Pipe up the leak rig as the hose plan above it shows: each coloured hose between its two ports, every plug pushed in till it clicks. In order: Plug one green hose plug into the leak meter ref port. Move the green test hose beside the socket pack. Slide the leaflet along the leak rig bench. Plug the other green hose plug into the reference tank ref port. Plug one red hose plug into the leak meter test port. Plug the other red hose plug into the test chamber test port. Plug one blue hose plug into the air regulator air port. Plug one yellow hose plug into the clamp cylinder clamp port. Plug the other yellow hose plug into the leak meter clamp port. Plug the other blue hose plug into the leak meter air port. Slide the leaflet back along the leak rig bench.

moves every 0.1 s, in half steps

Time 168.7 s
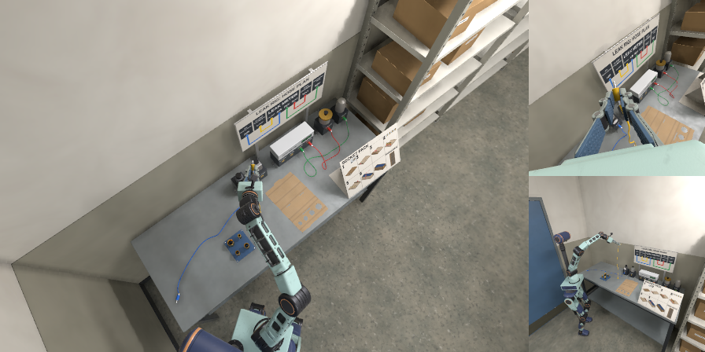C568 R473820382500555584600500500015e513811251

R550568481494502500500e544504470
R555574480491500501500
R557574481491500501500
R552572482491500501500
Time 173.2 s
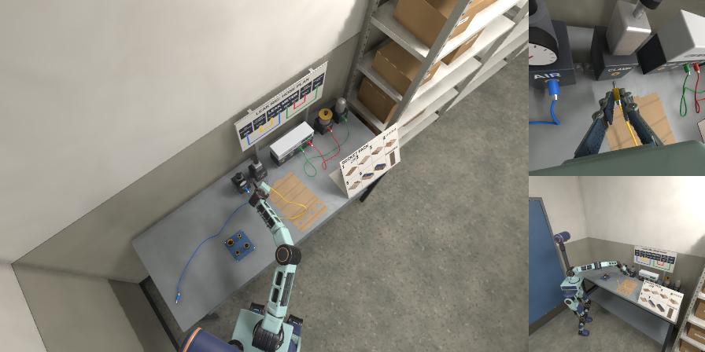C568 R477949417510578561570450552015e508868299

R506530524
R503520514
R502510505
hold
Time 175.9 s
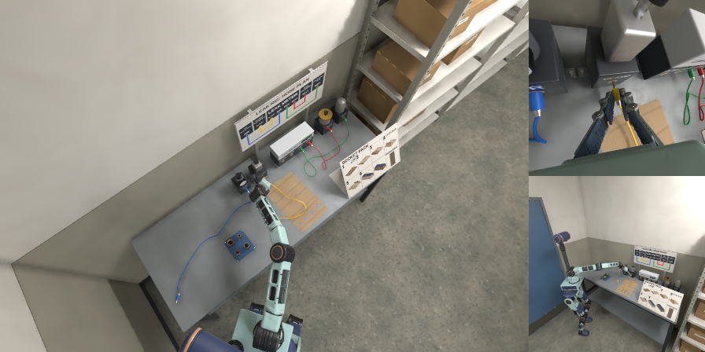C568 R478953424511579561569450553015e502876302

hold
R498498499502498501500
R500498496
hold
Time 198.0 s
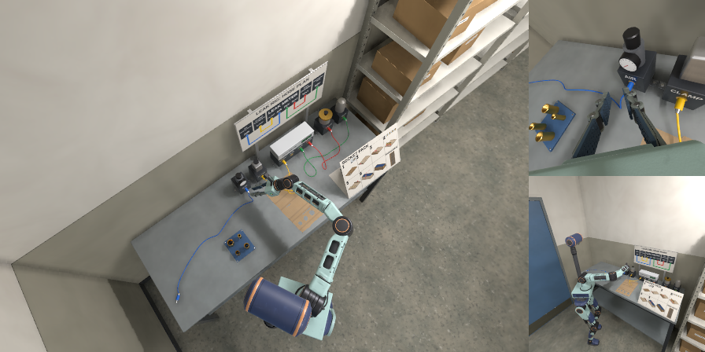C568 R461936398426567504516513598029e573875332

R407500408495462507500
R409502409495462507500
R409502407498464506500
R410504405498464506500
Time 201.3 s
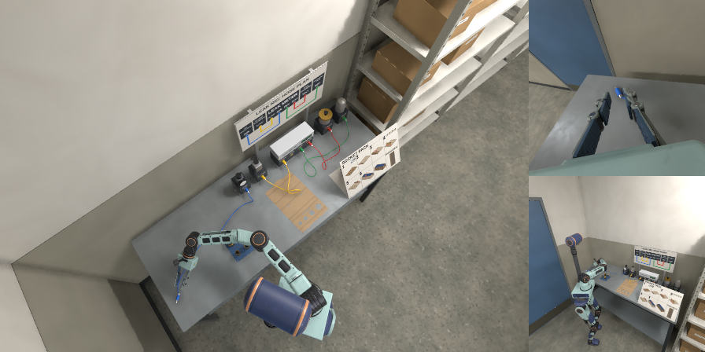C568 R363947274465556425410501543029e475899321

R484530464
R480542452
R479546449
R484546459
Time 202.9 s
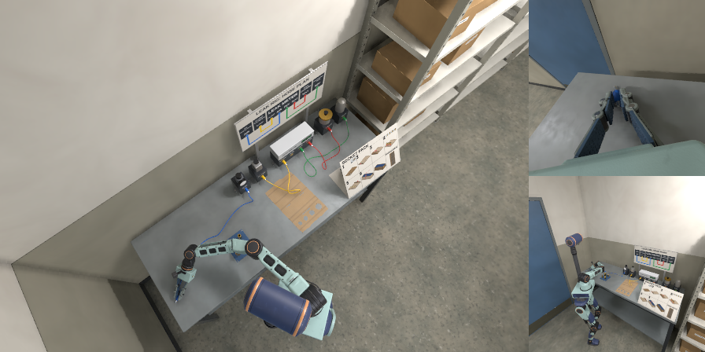C568 R357963260465556425410501543015e468907313

hold
hold
R501472503
R502440505500502500500
R507410520500508500500e529456537
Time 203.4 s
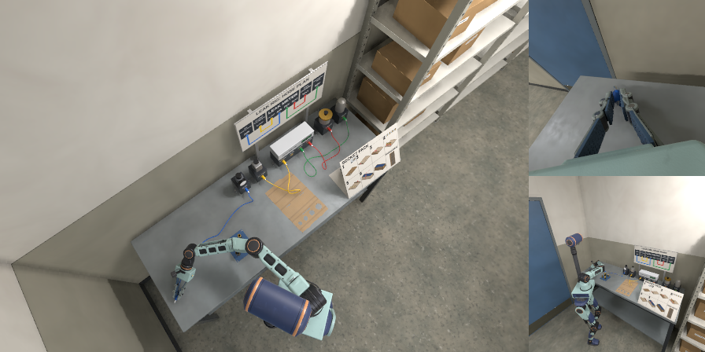C568 R357957261464556426410501544015e469903315

R512396535500514500500
R520390555499522502500
R525394568497528501500
R529400574497530501500
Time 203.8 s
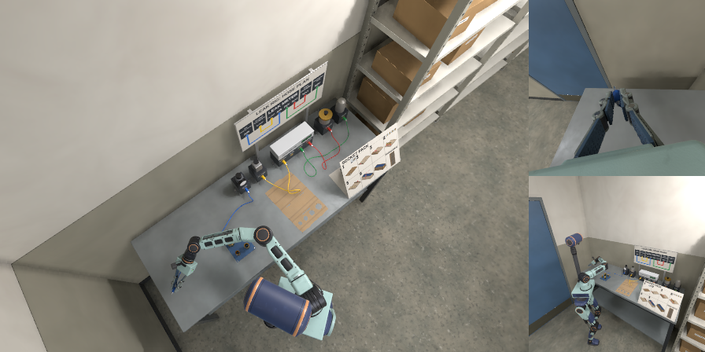C568 R361934271452556433419500558015e482889327

R528398577497530501500
R527400575497528501500e574432531
R526398577497530501500e573426522
R529398575500532500500e572420513
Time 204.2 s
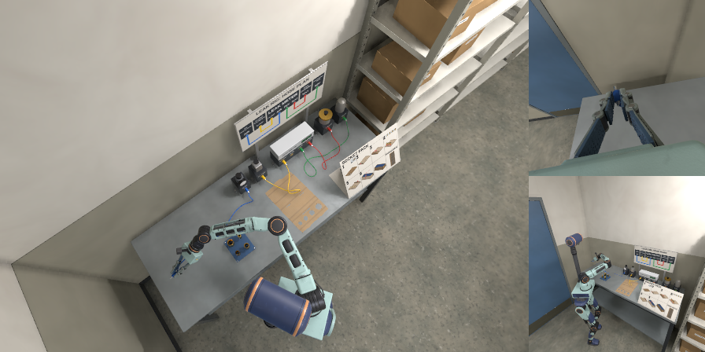C568 R366915286439555443432500573015e499872335

R529398575500532500500e569418503
R529400575499530502500
R527402575497530501500
R529400575498532499500
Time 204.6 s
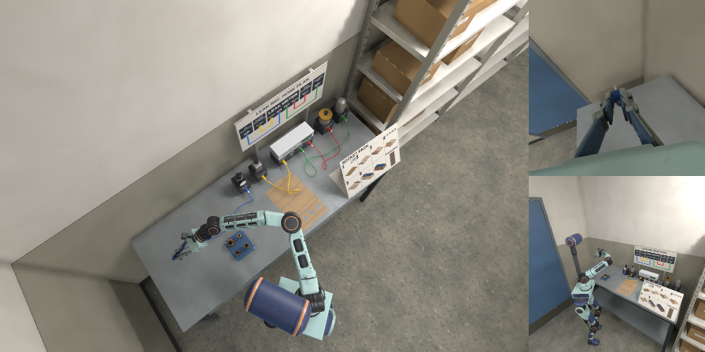C568 R373890305425554462455500589015e514854334

R533402575500532500500
R539402577501534503500
R544406575499532502500
R548408574499534502500e557434458
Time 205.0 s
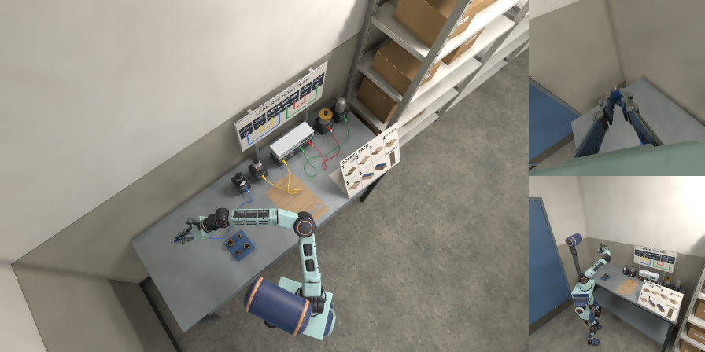C568 R382869321418554481478501598015e527837326

R551408578502536501500e555434451
R557414574502536501500e554436444
R563416576501536503500e552436437
R570420574499536502500e550442431
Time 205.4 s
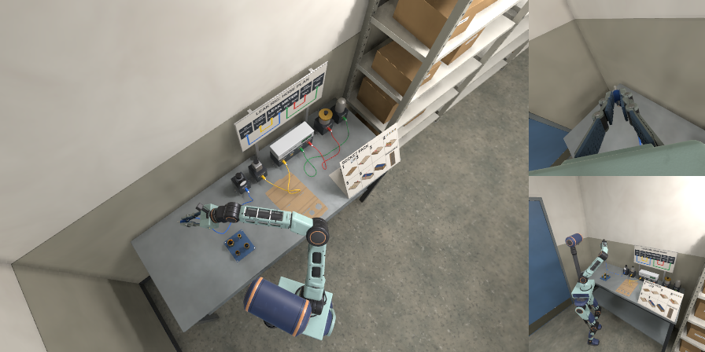C568 R393852336415553502502500600015e539823314

R573424571499536502500e544448429
R578428571501538503500e539452427
R584430571502538501500e535456426
R587434568502538501500e528462427
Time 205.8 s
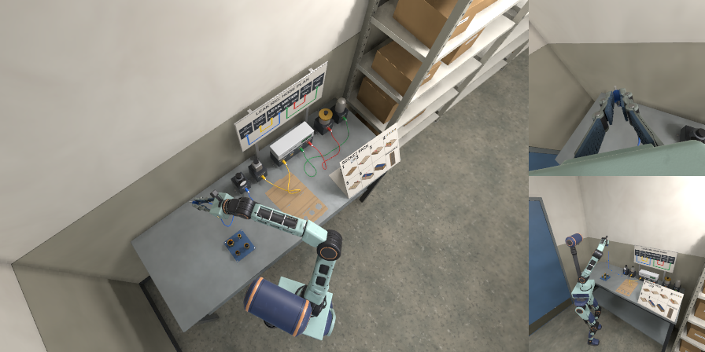C568 R412833353419551528533500594015e548812299

R589438569501538503500
R596442567501540503500
R601448567502540501500
R605458562502538501500
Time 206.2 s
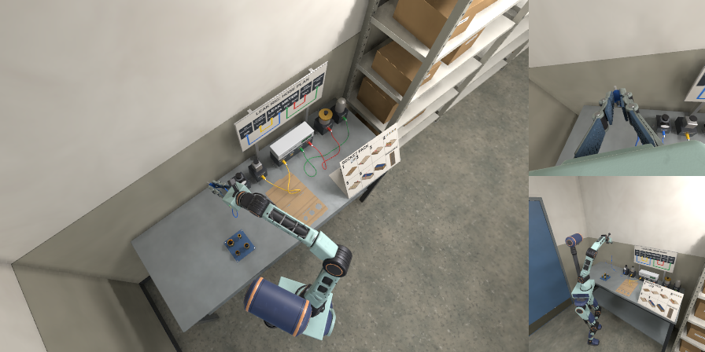C568 R430822366428550548556500583015e552806283

R611468562500538500500
R617482558500538500500
R621496553498536499500
R622512545498534499500
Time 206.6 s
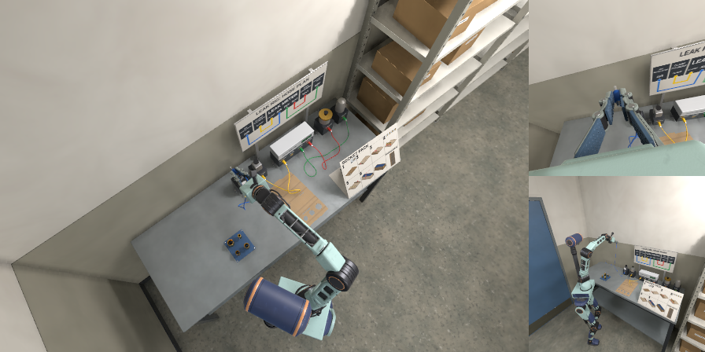C568 R454816379444549566576501564015e555803272

R622526539498530499500
R619542531498528499500e536504467
R615554523496526499500e536506469
R609564516494522498500e532508467
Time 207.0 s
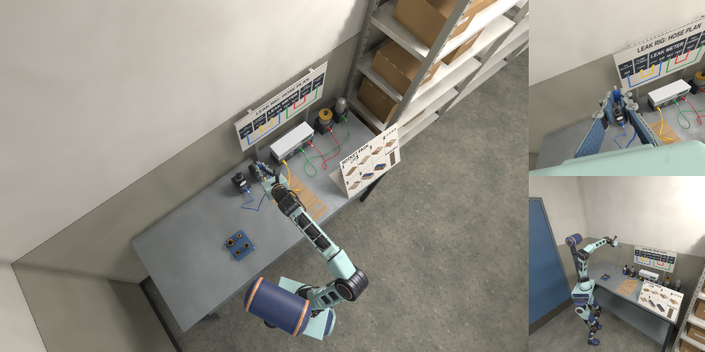C568 R484825387461550577590502544015e563804264

R605572511494518498500e530508467
R602580507494516498500
R599584504495514496500
R597586505495514496500
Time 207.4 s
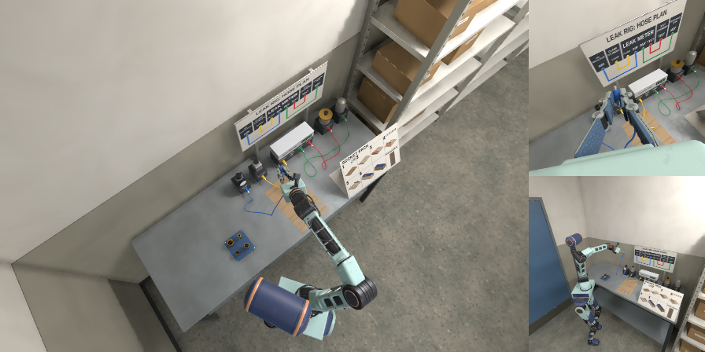C568 R506842389472553580594501533015e570806257

R593586510496512499500
R588592517496510499500
R581596525496508499500
R570602536494504498500
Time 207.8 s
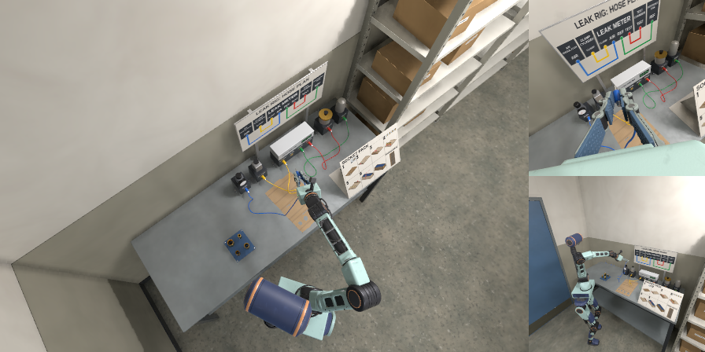C568 R524859392477555580596501526015e572807256

R560602545
R549604555497498497500
R536600561499494497500
R522600571498490499500
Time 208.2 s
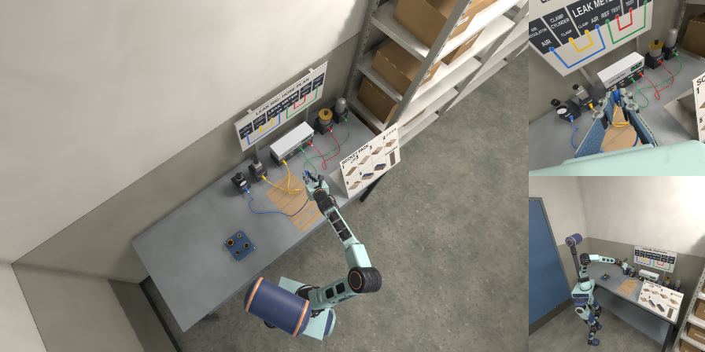C568 R536881402477558579596501527015e577812271

R513600578498486499500
R500598584499484497500
R491594584501482498500e557612603
R488592587501482498500e557636597
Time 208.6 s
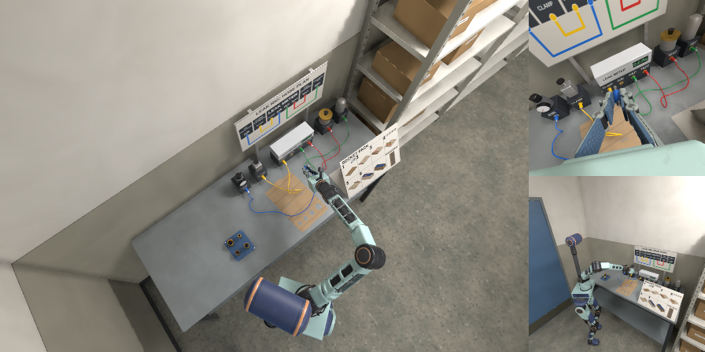C568 R537903420469559575592501538015e590832294

R490594588500482500500
R488592587500482500500
R487588583503484499500
R485586573503488499500
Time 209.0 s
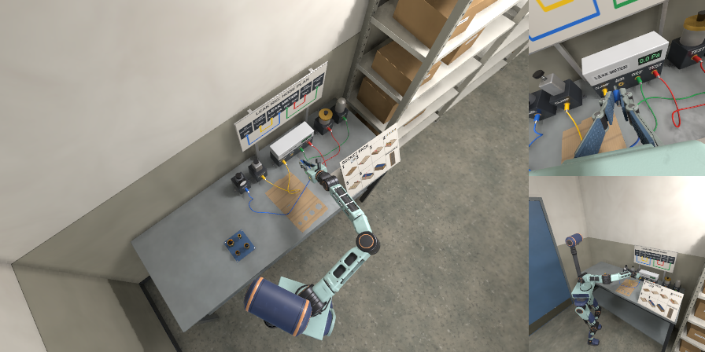C568 R535924438458560569586501551015e596867313

R484580563502492501500
R481574549500496500500
R479572539
R479564533
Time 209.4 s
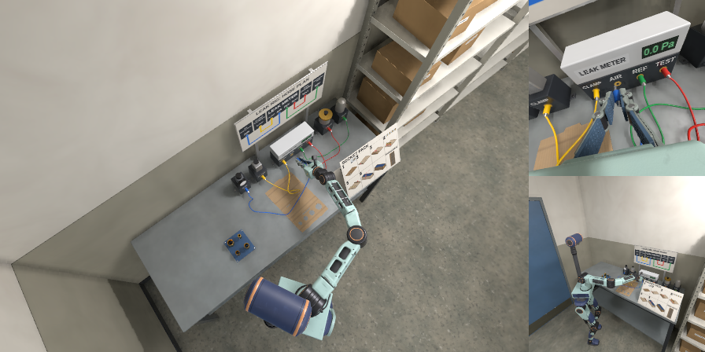C568 R530943451454559566583501556015e589885323

R483556528
R488544521e477544515
R491528513e482530512
R495512507
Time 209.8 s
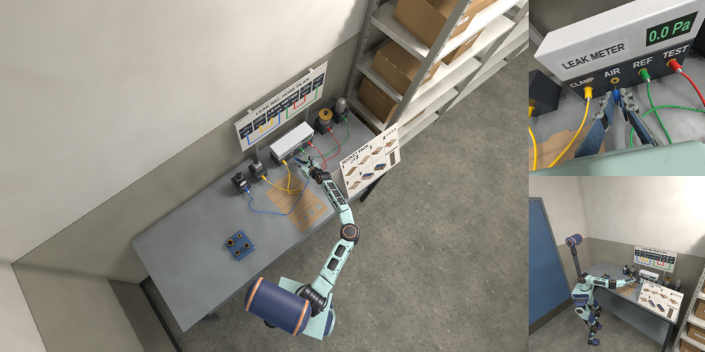C568 R527953456454559566583501556015e584894327

hold
R500504500
hold
hold
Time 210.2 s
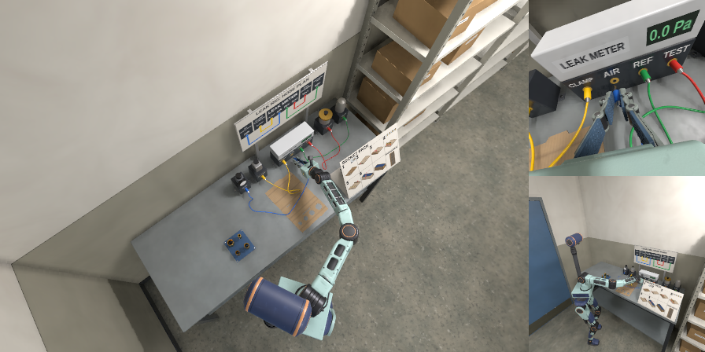C568 R527954456455559566583501556015e583894327

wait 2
R499498502
R500498506502500501500
R499498508
R498498510
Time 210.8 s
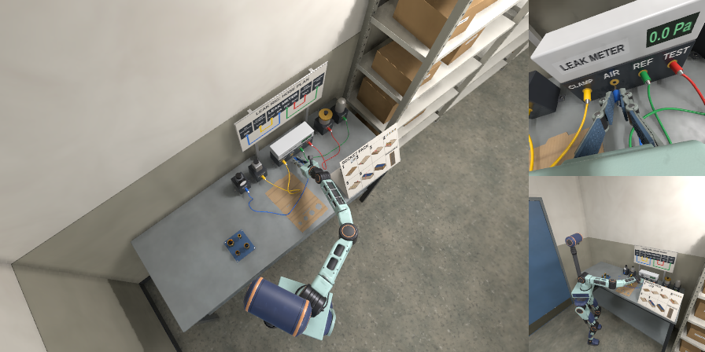C568 R527953457454559567583501556015e582895327

R498496512
R494498510
R493498508
R493500508
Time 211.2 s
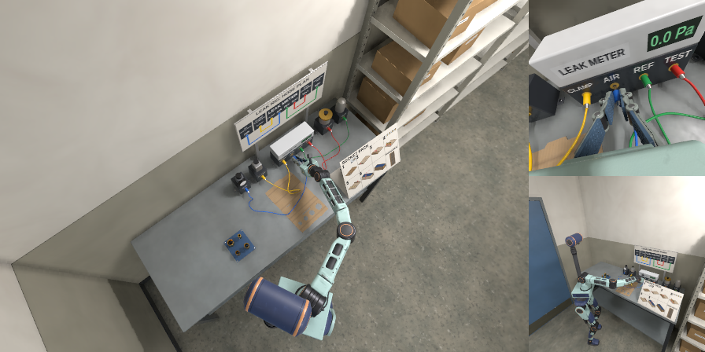C568 R526953459454559567583501556015e580895329

R496500509
R494500510
R493500512
R493500512
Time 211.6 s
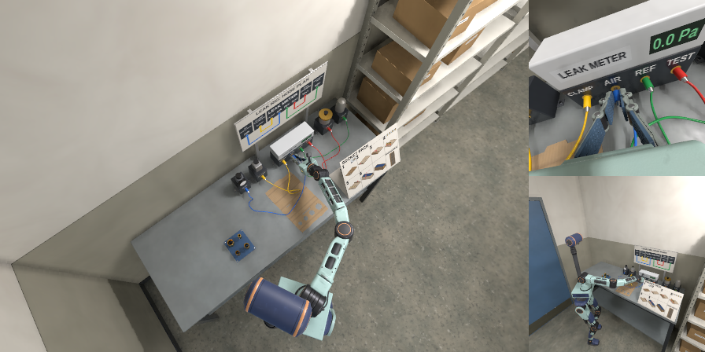C568 R525953461454559566583501556015e577896330

R493500512
R492500514
R490502515
R488502519
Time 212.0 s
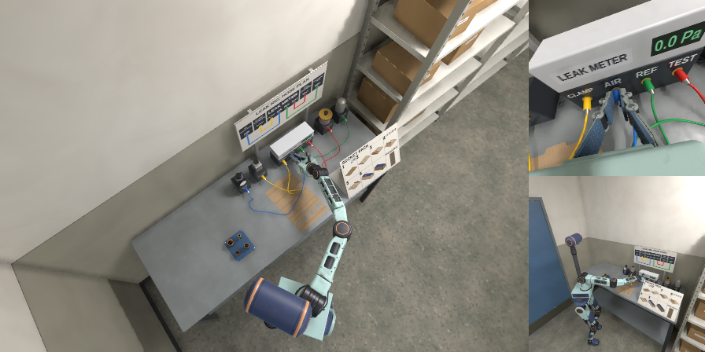C568 R524953462454559566583501556015e575896331

R488502519
R499502502500500500500
R499502502502502501500
hold
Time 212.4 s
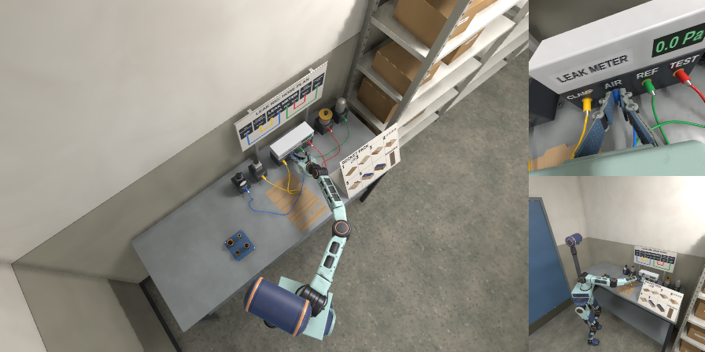C568 R524953462454560566582501557015e575896332

hold
hold
hold
R502500501502500501500
R503500497
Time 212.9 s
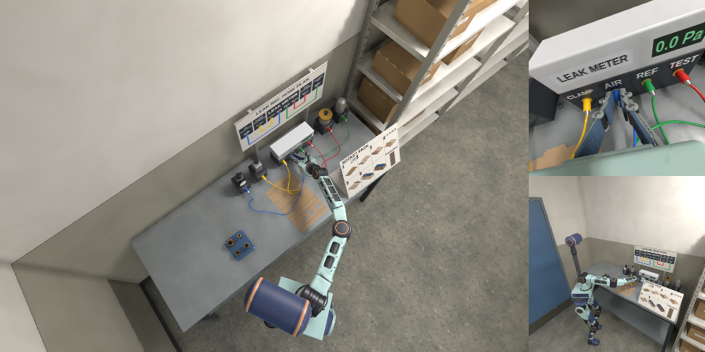C568 R524953462454559566583501556015e575896331

hold
hold
R500498500
hold
hold
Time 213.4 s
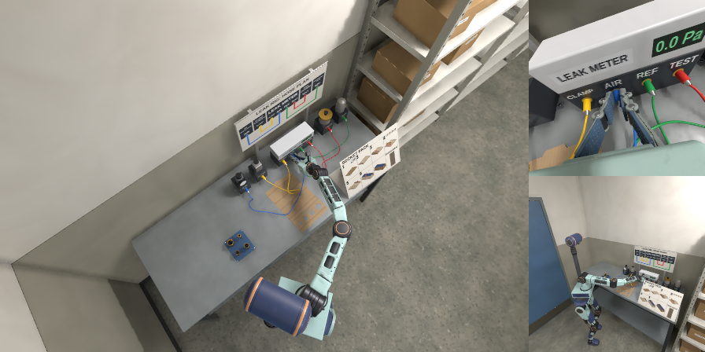C568 R524953462454559567583501556015e575896331

hold
R501500498500500500514
R501500498500500500513
hold
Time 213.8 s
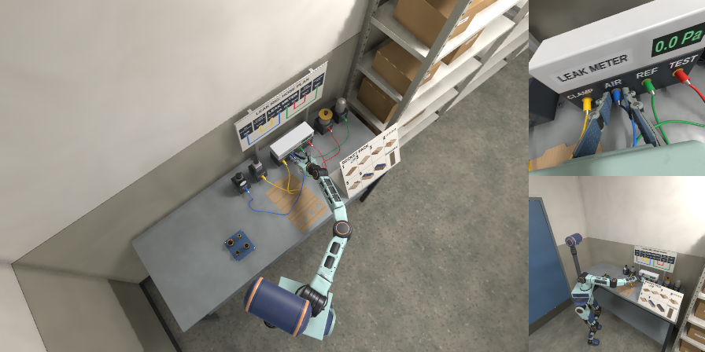C568 R524953462454559567583501556028e576896331

R500500500
R500498500
R508482490
R519464479
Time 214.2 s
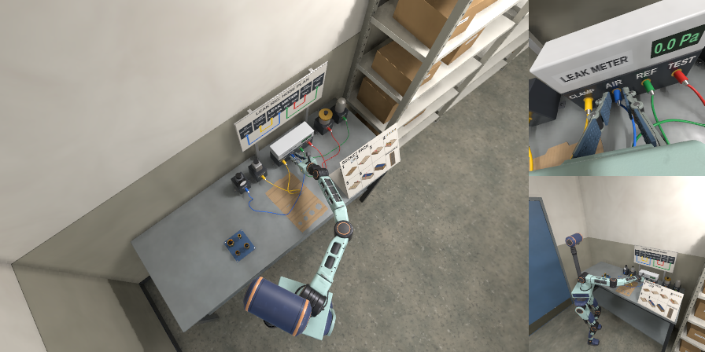C568 R525950461454559567583501556028e577895331

R530440473499506497500
R531428469495512492500
R531426475489520485500
R532434484484530481500e463362496
